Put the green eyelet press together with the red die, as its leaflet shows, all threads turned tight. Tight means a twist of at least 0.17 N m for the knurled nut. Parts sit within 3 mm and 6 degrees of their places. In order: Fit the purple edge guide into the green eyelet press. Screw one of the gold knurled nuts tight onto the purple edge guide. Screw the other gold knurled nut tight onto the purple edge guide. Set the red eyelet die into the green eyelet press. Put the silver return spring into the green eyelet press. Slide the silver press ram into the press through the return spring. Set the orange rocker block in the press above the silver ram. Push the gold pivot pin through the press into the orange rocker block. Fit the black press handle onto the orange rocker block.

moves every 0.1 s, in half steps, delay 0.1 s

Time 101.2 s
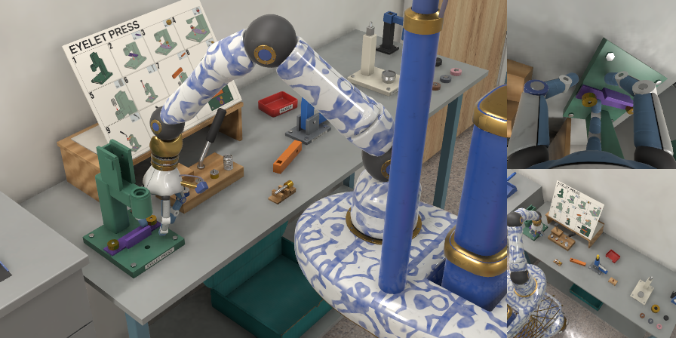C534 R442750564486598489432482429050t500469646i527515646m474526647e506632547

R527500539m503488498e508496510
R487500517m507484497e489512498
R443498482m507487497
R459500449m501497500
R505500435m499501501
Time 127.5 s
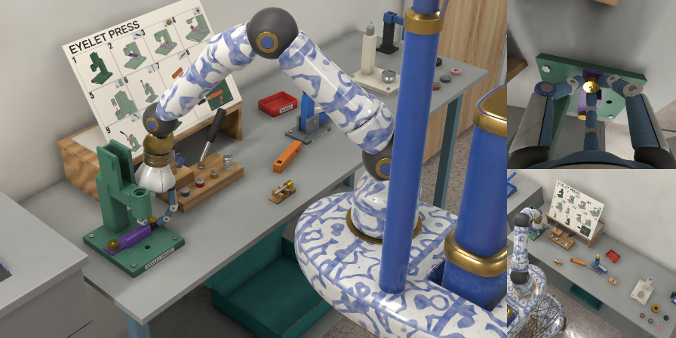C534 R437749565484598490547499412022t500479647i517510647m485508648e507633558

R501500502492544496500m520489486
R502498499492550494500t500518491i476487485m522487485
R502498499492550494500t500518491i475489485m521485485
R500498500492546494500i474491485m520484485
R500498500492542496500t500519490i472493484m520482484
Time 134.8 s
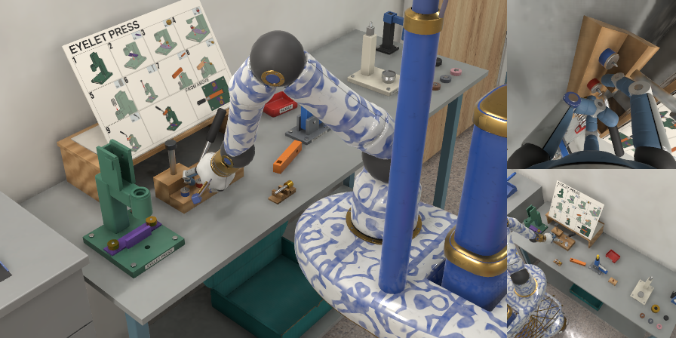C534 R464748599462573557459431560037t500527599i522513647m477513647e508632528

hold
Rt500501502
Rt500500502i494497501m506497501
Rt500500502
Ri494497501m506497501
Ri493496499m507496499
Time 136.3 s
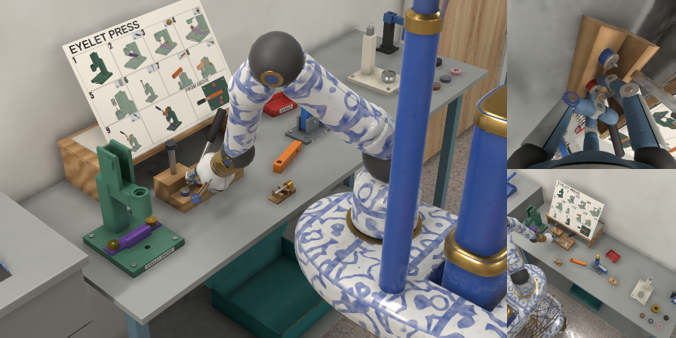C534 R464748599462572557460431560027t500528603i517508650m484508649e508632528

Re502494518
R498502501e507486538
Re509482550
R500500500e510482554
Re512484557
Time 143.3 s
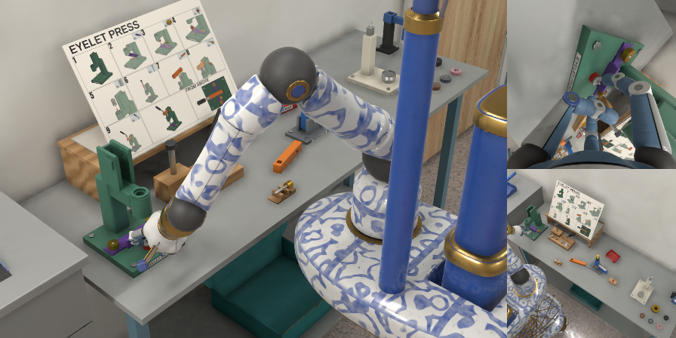C534 R442745540462575554457434561038t500528603i523513647m477513647e512633514

R535438454e549462502
R524456466
R511480483
R504494494
hold
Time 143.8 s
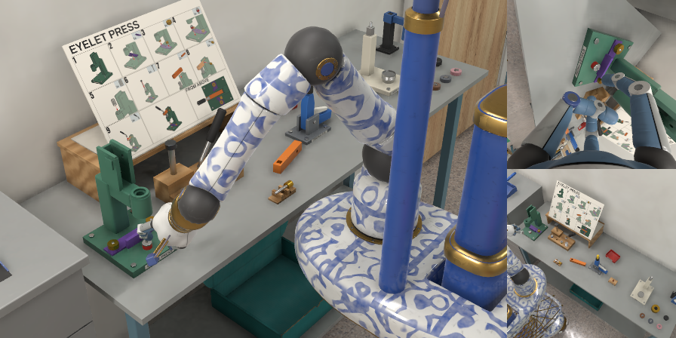C534 R449734531462575554457434561038t500528603i523513647m477513647e523624514

hold
hold
Re490498520
Rt500500499e480498541
Re475498549
Re475502549
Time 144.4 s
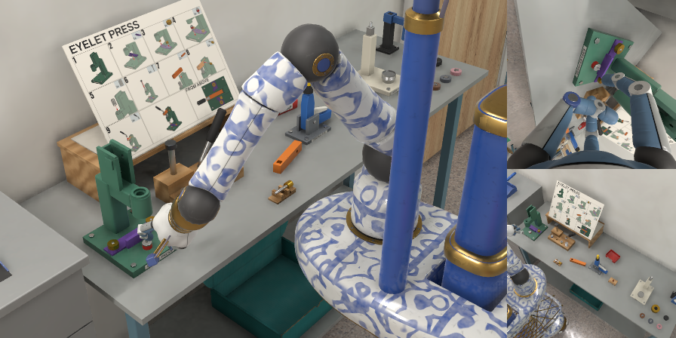C534 R449734531462575555457434561038t500528602i523513647m477513647e521624518

Rt500500501e475504549
Rt500500501e475506551
R501498502e474510552
Re472514554
R499494504t500475532i496498500m504498500e482508546
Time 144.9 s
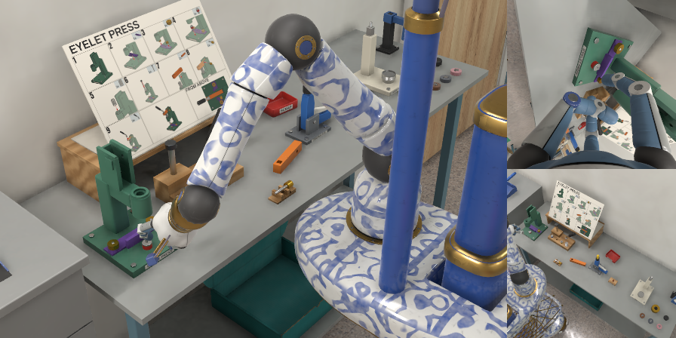C534 R449734530462575554457434561038t500528603i523513647m477513647e514625532

R500480506495500504500t500450542i501501500m499500500e507490532
R506456511488498508500t500446536i503502499m497502500
R510426522481498513500t500468515i504502500
R515408537474496517500t500485504
R520406557469494519500
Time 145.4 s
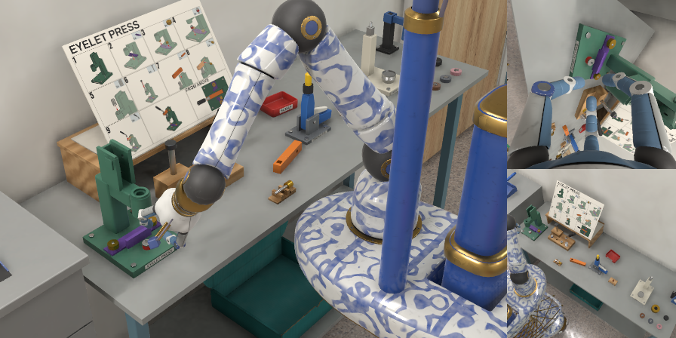C534 R450725533458577548460436566037t500476645i524514646m475514647e521620541

R527428577468492518500
R534460598467490516500t500498501
R533488599473492514500
R525502578482494510500t500499500
R517510555490496508500
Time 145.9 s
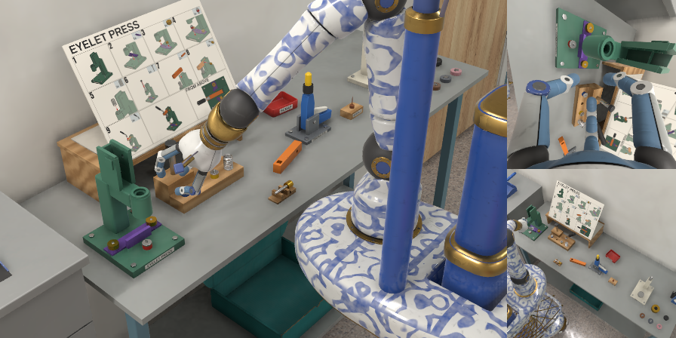C534 R457710553443579523464451579042t500471647i525514647m474515647e555608543

R515512550492498507500
R519512548491500505500
R522514558490500508500
R527520584489500512500e493502522
R535524604486500515500e480500545
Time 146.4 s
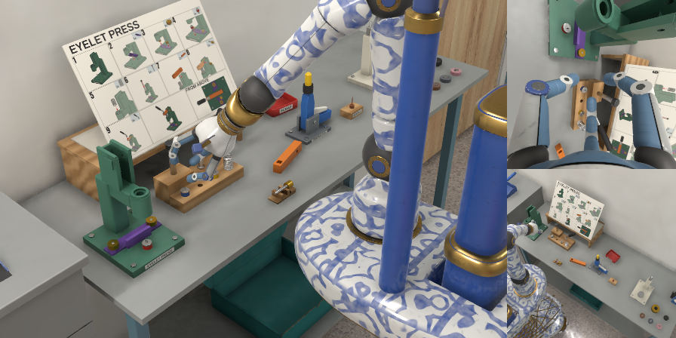C534 R461713567437577514465456583043t500470646i525514647m474515647e558608543

R533520611485500512500e479500562
R535522604480498503500
R530520587480494490500
R526516574481490477500
R521514565485488469500e474514547
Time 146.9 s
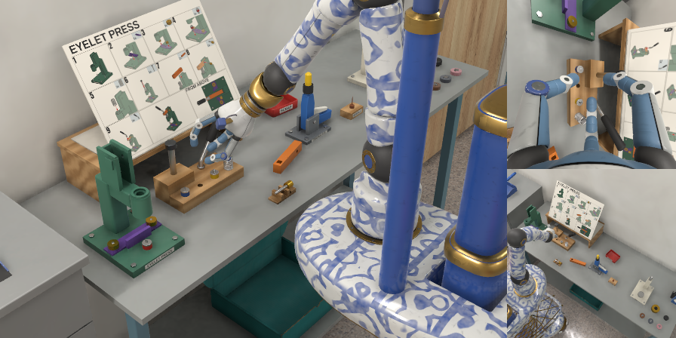C534 R470719592433574501466468588043t500470646i525514647m474515647e554610559

R520514563492486458500e461516539
R520514563500482447500e447520531
R519514561512484438500
R515514556524488436500
R510516547531492443500
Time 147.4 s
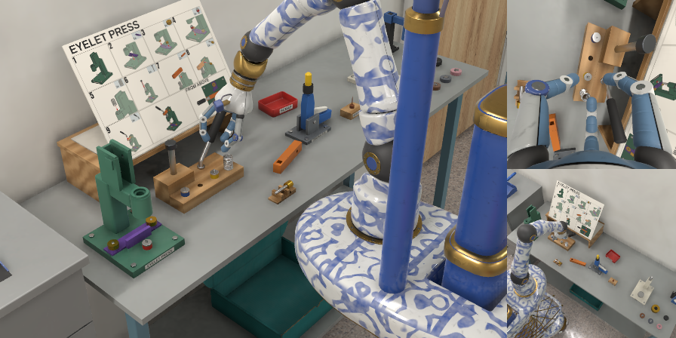C534 R475722607462592489448489585043t500470646i525514647m474515647e543615569

R506524536530494453500
R503532527523494469500
R501540515515496482500
R500534506
R501524502
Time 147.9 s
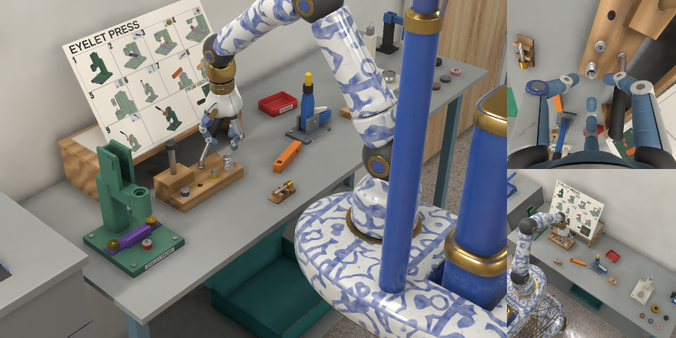C534 R479729618502600509439494579043t500470646i525514647m474515647e529621569

R500512500
hold
hold
hold
hold
R500510500499500498500t500503500i496498500m503498500
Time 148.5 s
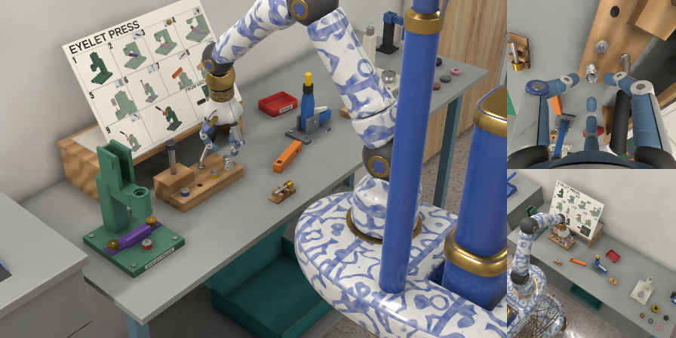C534 R479734619503599511439494579043t500470646i525514647m474515647e527622570

R500522500t500505500i495497500m504497500
R501538502i495497500
R501544504498502501500t500505500i495497499m504497500
R501538504t500505500i495497499m504498500
R501526502500500500500i495497500m504498500
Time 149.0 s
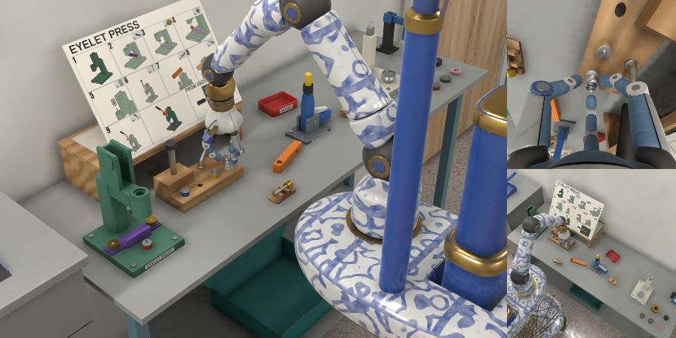C534 R479742619504599509439495579030t500476646i519511647m479512647e524625572

R502512499t500505500i496498500m505498500
Rt500505500i496498500m504498500
R501500502t500505500i498499500m504497500
Rt500502499i497498498m503498498
Rt500505497i491495496m508495496
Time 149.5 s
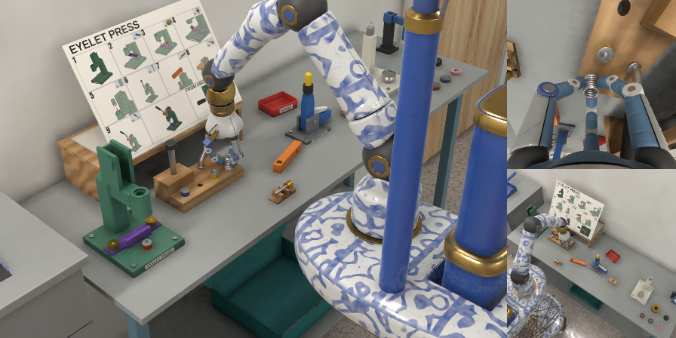C534 R479744619504599510439495579021t500482647i516509647m483510647e522626573

Rt500509495i486492492m512493493
R500498500t500511495i486492492m513492493
R500492500
R500484500
R499468498
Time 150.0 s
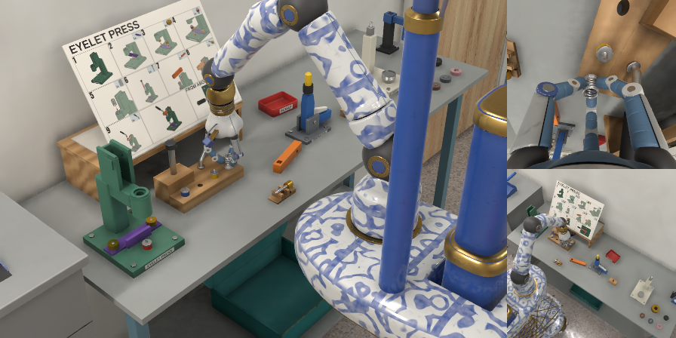C534 R479743619504599510439495579019t500482646i514508646m484509646e522626573

R499454492
R497444473501500502500
R494442451
R486440424503500501500
R480442405503500503500
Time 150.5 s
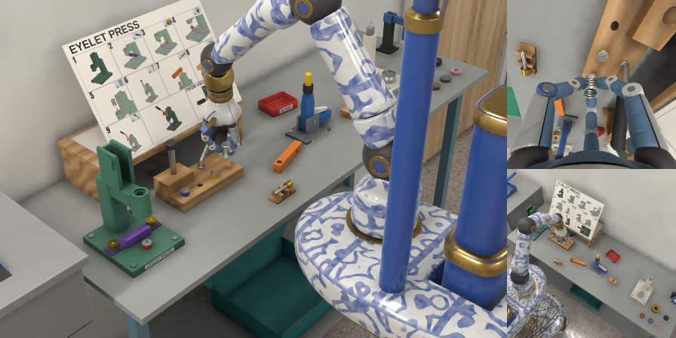C534 R478730612503599510439494579019t500482646i514508646m484509646e528620567

R473444393504500505500
R470444392503500503500
R462442392503500503500
R457440394503500503500
R449440397504500505500
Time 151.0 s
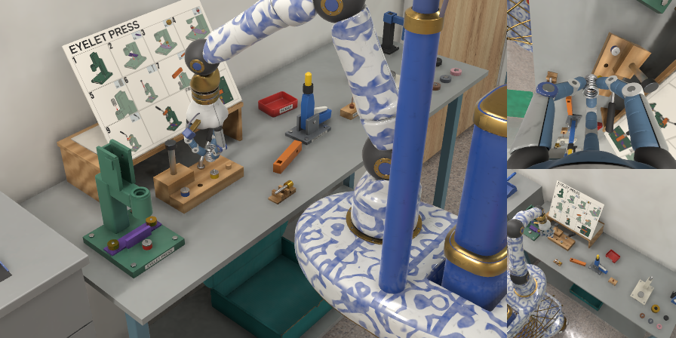C534 R470715585499599515439488579019t500482646i514508646m484509646e537613553

R443440403504500505500
R436440408504500505500
R431442412502500506500
R426458416504500505500
R422476423504500505500
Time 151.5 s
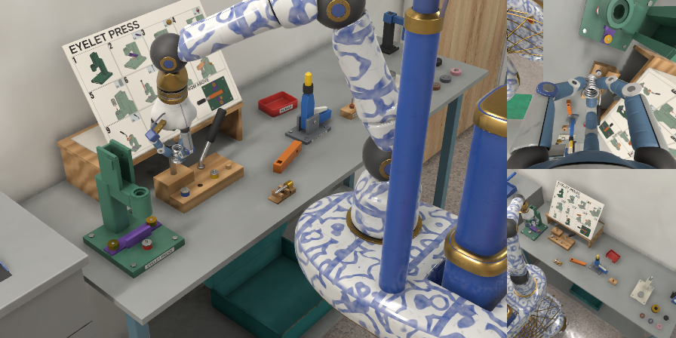C534 R453700560495598518440482578019t500482646i514508646m484509646e536613546

R427504437504500505500
R439524453502500506500
R460534470
R478534485
R490526495
